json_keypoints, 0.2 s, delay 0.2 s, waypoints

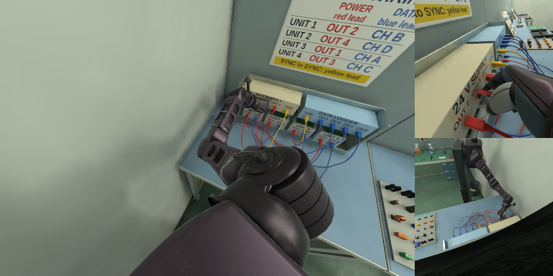R 298 -642 1032, 22 -71 -67, -95 -30 0, 0, tips 10 43 99, 12 62 106, 5 38 53, -9 37 47, -18 35 43. Base. Head -45 55. Camera 97 -49 1526, 41 -41 -82, -71 -71 0
{"arm": {"points": [271.2, -557.1, 1111.8, 307.6, -639.3, 1031.8, 288.6, -645.3, 1031.7], "thumb": [9.5, 43.0, 98.8], "index": [11.5, 61.6, 106.1], "middle": [5.4, 37.7, 52.8], "ring": [-8.6, 36.5, 46.9], "little": [-18.2, 34.9, 42.5]}, "base": [0.0, 0.0, 0.000], "head": [-0.784, 0.961]}

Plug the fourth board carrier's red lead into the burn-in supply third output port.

{"arm": {"points": [261.0, -557.4, 1111.1, 298.5, -639.0, 1030.9, 279.5, -645.2, 1030.8], "thumb": [16.2, 56.9, 91.0], "index": [19.9, 18.7, 88.0], "middle": [5.4, 38.0, 53.5], "ring": [-8.7, 36.7, 46.5], "little": [-17.9, 34.2, 44.1]}, "base": [0.1, -0.2, 0.000], "head": [-0.782, 0.961]}
